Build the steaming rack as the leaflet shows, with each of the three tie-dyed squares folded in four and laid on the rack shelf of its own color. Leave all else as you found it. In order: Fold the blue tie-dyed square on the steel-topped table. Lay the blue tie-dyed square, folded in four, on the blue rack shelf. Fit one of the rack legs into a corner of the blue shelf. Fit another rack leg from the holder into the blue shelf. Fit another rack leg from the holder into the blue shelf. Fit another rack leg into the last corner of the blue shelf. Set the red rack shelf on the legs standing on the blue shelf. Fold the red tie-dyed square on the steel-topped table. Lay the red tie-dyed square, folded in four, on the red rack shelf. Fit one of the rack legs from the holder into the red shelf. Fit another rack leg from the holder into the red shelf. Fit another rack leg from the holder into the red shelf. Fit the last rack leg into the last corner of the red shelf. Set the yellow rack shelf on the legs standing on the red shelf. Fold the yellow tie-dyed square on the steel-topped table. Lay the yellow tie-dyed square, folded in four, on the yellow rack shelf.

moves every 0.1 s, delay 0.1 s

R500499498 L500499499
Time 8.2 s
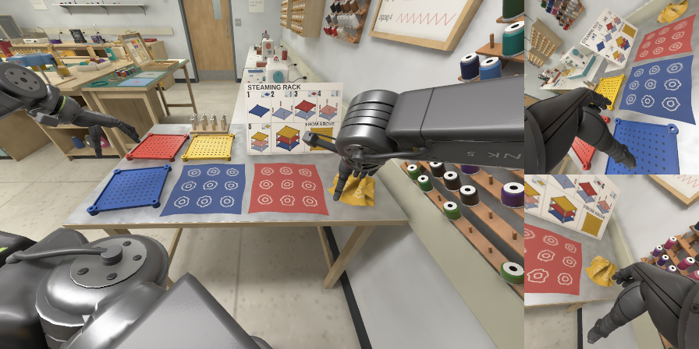C541 R546570325500600500562500578081t513490603i518589604m503590605r489590602l476588586e577503249 L399570361500600500438500421081t513510603i518411604m503411605r489410602l476412586e388532271 E538541

B500502503
B501507512
B503513525
R498500501 B504520538
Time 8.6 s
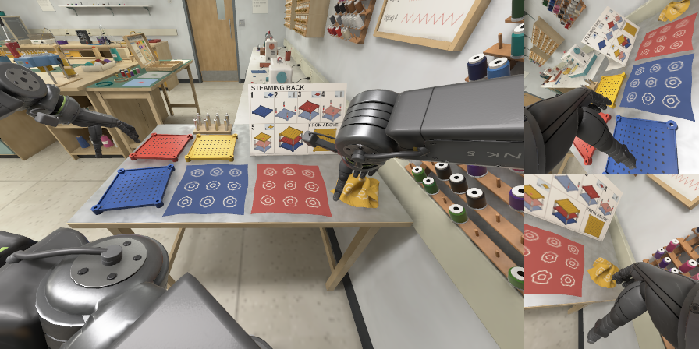C541 R546570325500600500562500578081t513490603i518589604m503590605r489590602l476588586e577503248 L399569361500600500438500421081t513510603i518411604m503411605r489410602l476412586e388532272 E538541

L499501500 B504526549
B504531558
B505535566
B505539572
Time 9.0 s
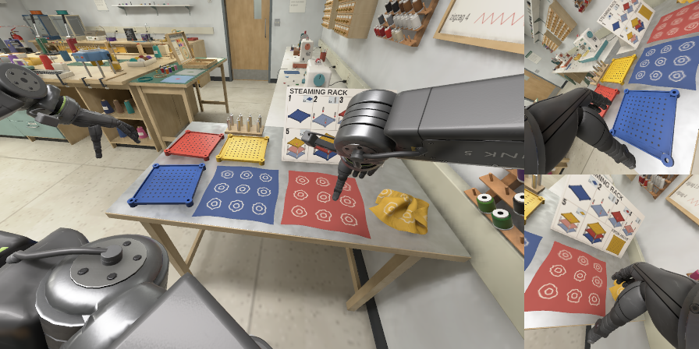C541 R546570325500600500562500578081t513490603i518589604m503590605r489590602l476588586e579504245 L399570361500600500438500421081t513510603i518411604m503411605r489410602l476412586e390532272 E538541

B505541575
B505542577
B505541577
B505540575
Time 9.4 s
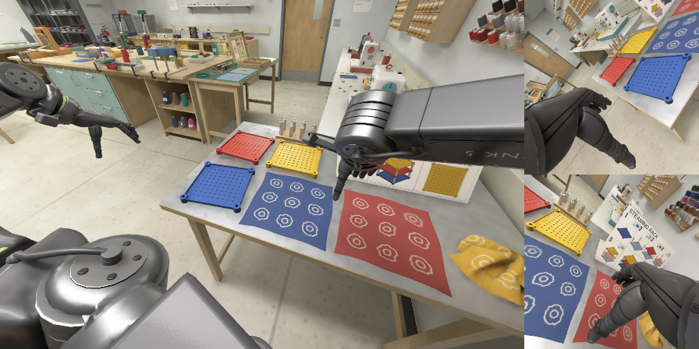C541 R546570325500600499562500578081t513490603i518589604m503590605r489590602l476588586e579503244 L399570361500600499438500421081t513510603i518411604m503411605r489410602l476412586e391532272 E538541

B505537569
B505534562
B504529554
B503523544
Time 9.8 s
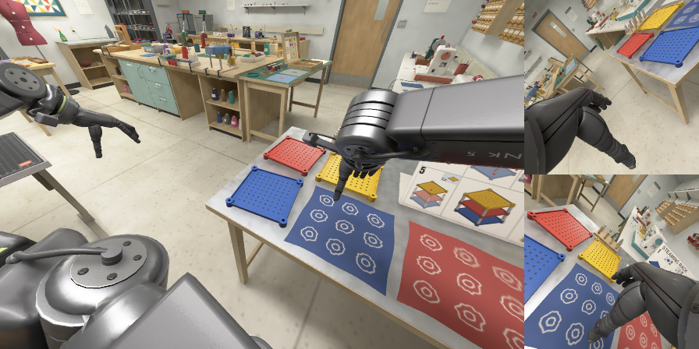C541 R547570324500600499562500578081t513490603i518589604m503590605r489590602l476588586e579503245 L399570361500600500438500421081t513510603i518411604m503411605r489410602l476412586e391532271 E538541

B503517532
B502511520
hold
hold
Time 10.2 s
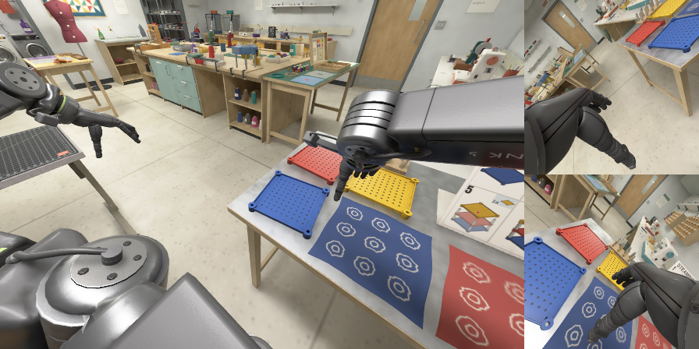C541 R547570324500600499562500578081t513490603i518589604m503590605r489590602l476588586e578503247 L400570361500600500438500422081t513510603i518411604m503411605r489410602l476412586e389532270 E538541

hold
hold
hold
hold
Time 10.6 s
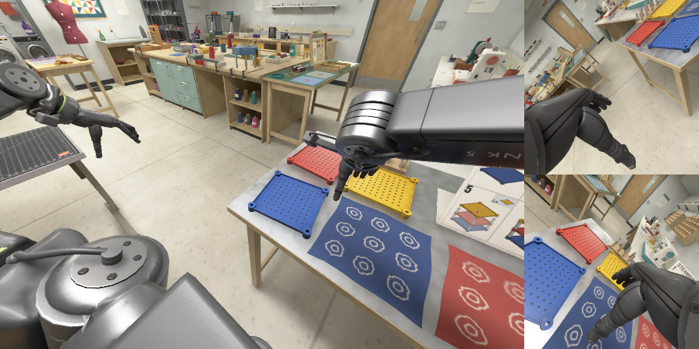C541 R546570325500600500562500578081t513490603i518589604m503590605r489590602l476588586e577503249 L399570361500600500438500421081t513510603i518411604m503411605r489410602l476412586e388532271 E538541

hold
hold
hold
R500494499e499495501 L500494499e500496501
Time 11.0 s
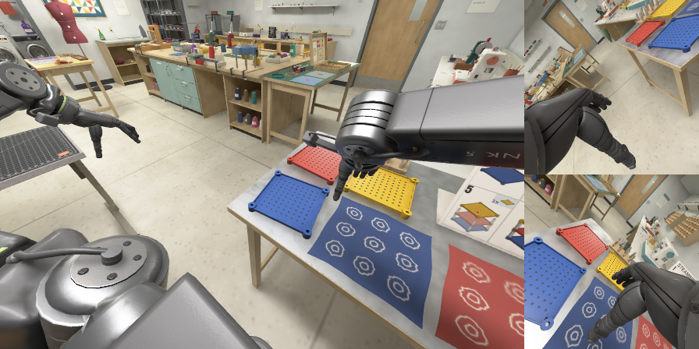C541 R546570325500600500562500578081t513490603i518589604m503590605r489590602l476588586e577504249 L399570361500600500438500421081t513510603i518411604m503411605r489410602l476412586e388532271 E538541

R500486499e499487501 L500487499e500488501
R500477499e499479501 L500477499e500479501
R500470498e499474500 L500469498e500474501
R500468498e499472500 L500467498e500472501
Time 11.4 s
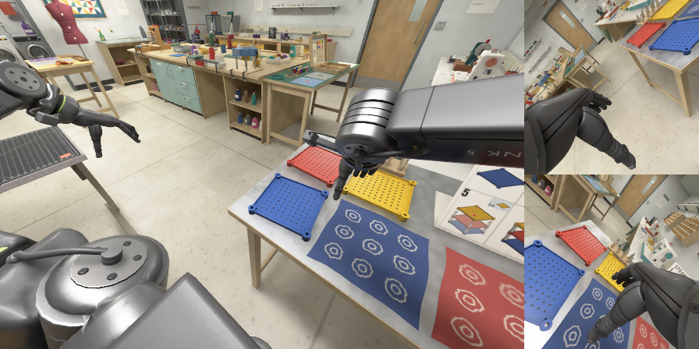C541 R546570325500600500562500578081t513490603i518589604m503590605r489590602l476588586e577505248 L399569361500600500438500421081t513510603i518411604m503411605r489410602l476412586e388533271 E538541

R500468498e499472500 L500467498e500472501
R500470499e499473500 L500471499e500473501
R500473499e499474501 L501473499e500474501
R500475498e499474501 L501475499e500474501
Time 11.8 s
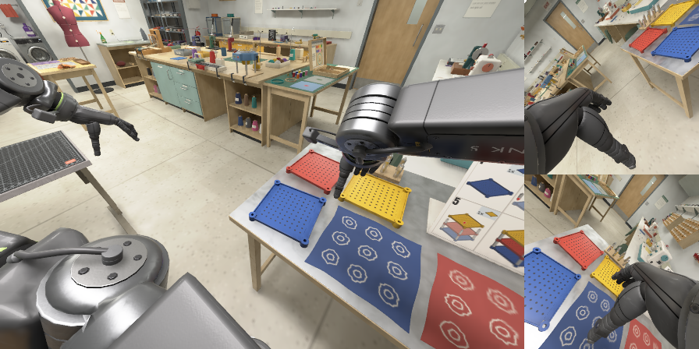C541 R546568325500600500562500578081t513490603i518589604m503590605r489590602l476588586e577504248 L399568361500600500438500421081t513510603i518411604m503411605r489410602l476412586e388533271 E538541

R500479498e499475502 L500478498e500475500
R501485498e499481503 L500484498e499481500
L500492498
hold
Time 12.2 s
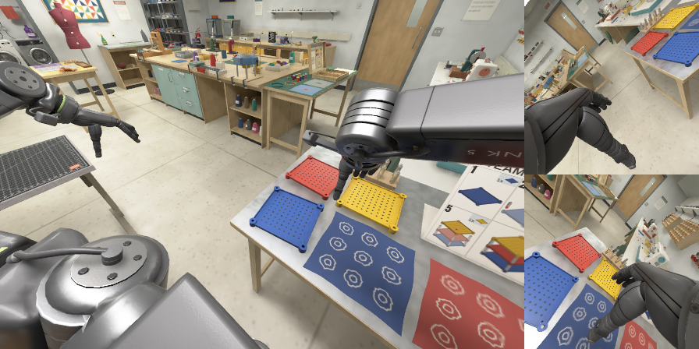C541 R546570325500600500562500578081t513490603i518589604m503590605r489590602l476588586e577504249 L399570361500600500438500421081t513510603i518411604m503411605r489410602l476412586e388533271 E538541

R500499499
hold
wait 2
E490502
E465508
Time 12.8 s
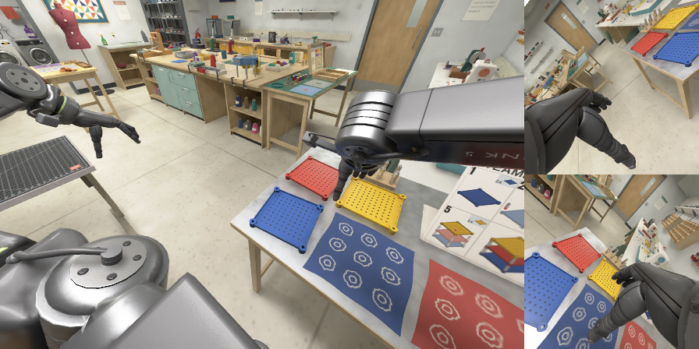C541 R546570325500600500562500579081t513490603i518589604m503590605r489590602l476588586e577504249 L399570361500600500438500421081t513510603i518411604m503411605r489410602l476412586e388532271 E538541

E431516
E401523
E386527
E390526
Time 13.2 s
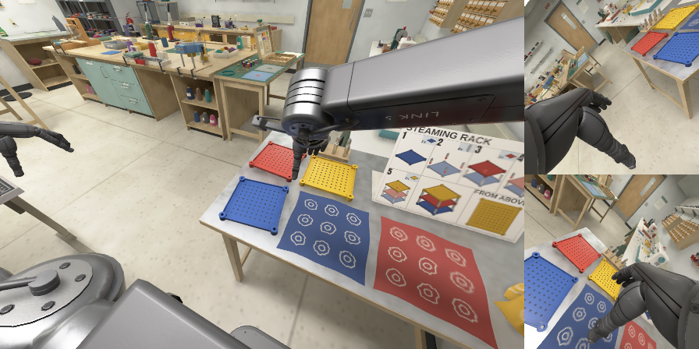C545 R517569335500600500536500593081t513490603i518589604m503590605r489590602l476588586e568502271 L365569327500600500464500407081t513510603i518411604m503411605r489410602l476412586e381531237 E521545

E413521
hold
hold
hold
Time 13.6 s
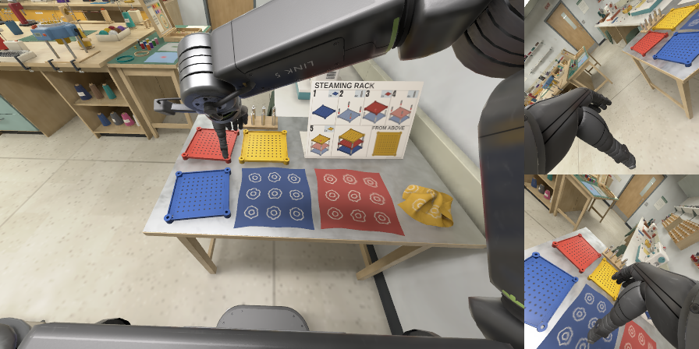C550 R479567335500600500502500600081t513490603i518589604m503590605r489590602l476588586e550501294 L340567275500600500498500400081t513510603i518411604m503411605r489410602l476412586e386529197 E501550

hold
hold
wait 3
R498502496497501504500
R492507490491504511500e504506505
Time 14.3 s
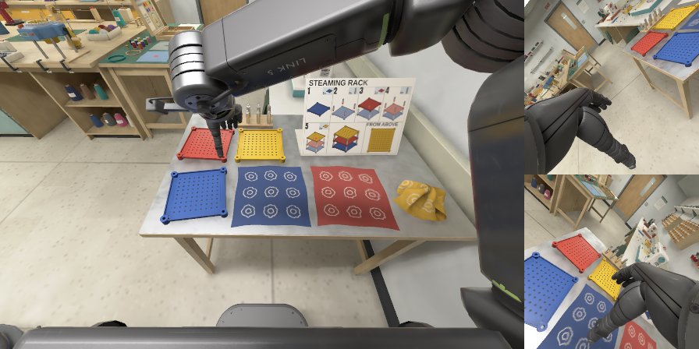C550 R478567335500600500500500600081t513490603i518589604m503590605r489590602l476588586e549501294 L339567273500600500500500400081t513510603i518411604m503411605r489410602l476412586e386529195 E500550

R483512481483509522500e509511509
R474514471473515534500e515516513
R465510463462523545500e521523517
R458499459449532553500e527531520
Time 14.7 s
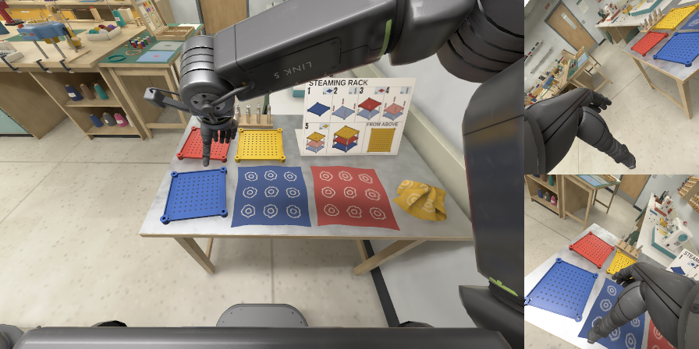C550 R470571328472594480509523597081t513490603i518589604m503590605r489590602l476588586e552504297 L339567273500600500500500400081t513510603i518411604m503411605r489410602l476412586e387529195 E500550

R456482464437541559500e532539522
R460463477424551562500e537545521
R473447500411559563500e541552519
R493442529399564563500e544558515
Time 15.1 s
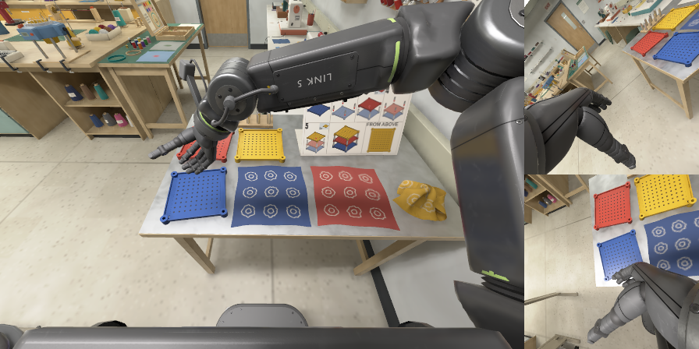C550 R451560316405512470502594533081t513490603i518589604m503590605r489590602l476588586e565519305 L339567273500600500500500400081t513510603i518411604m503411605r489410602l476412586e386529195 E500550

R519450560390566562500
R547472585383566561500
R573504597381565562500
R594541594383565562500e546569491
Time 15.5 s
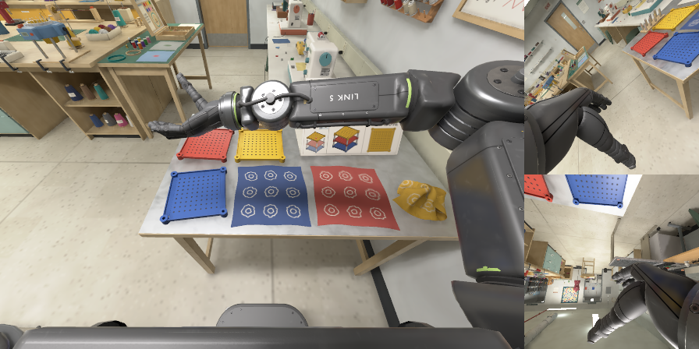C550 R459545339425467557436559451081t513490603i518589604m503590605r489590602l476588586e576533307 L339566273500600500500500400081t513510603i518411604m503411605r489410602l476412586e386529195 E500550

R607575578389566561500e542561484
R613598552398567558500e540553478
R611609523410568552500e536546475
R604609495421567543500e532540473
